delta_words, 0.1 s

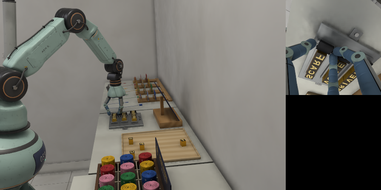R -163 489 1529, 0 100 1, 100 0 6, 26, tips 0 -47 146, 8 4 147, -7 4 147. Base. Camera 1326, -2 25 97, 100 6 0

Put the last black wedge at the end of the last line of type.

R right 0 close 4t500508500i499499500m501500500 B500500500
